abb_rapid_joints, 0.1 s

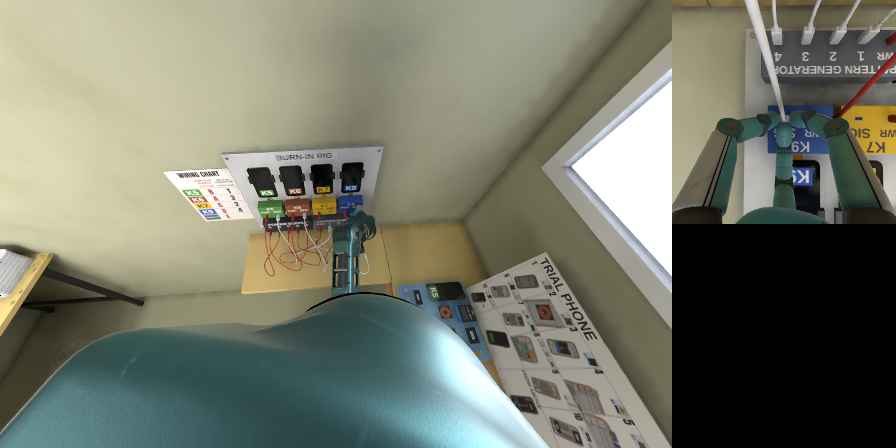R joints -20 6 99 -33 -69 -45, 585 138 216, 78 37 -50, -14 89 43, 4, tips 0 -15 153, 13 8 152, 0 0 143. Torso joints 828. Base. Head 22 57. Camera 94 26 909, 50 20 -84, 37 -93 0
MoveAbsJ [-20.2,6.4,98.8,-33.1,-69.1,-44.8], vmax, fine, tool0;
g_MoveTo 3.9;
Set_thumb [0.0,-15.1,152.6];
Set_index [13.4,7.7,152.3];
Set_middle [0.2,-0.1,143.1];
Set_torso [827.9];
Set_base [0.0,0.0,0.0];
Set_head [22.0,57.3];

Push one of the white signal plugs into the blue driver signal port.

MoveAbsJ [-20.1,5.9,99.8,-33.0,-69.5,-45.2], vmax, fine, tool0;
g_MoveTo 6.5;
Set_thumb [0.0,-17.0,151.5];
Set_index [14.3,8.7,151.2];
Set_middle [-2.4,1.4,143.2];
Set_head [21.9,57.3];
